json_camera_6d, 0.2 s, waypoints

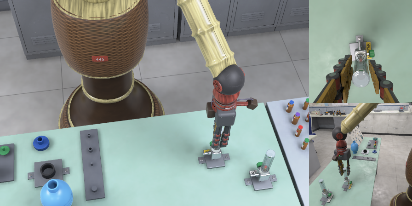R 196 103 1517, 0 60 80, -10 -80 59, 33. Camera 2202, 0 -59 -81
{"arm": {"position": [0.196, 0.103, 1.517], "rotation": [-0.995, 0.077, -0.056, -0.095, -0.799, 0.593], "gripper": 0.033}}

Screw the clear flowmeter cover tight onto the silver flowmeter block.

{"arm": {"position": [0.196, 0.103, 1.517], "rotation": [-0.834, 0.440, -0.332, -0.551, -0.667, 0.501], "gripper": 0.033}}
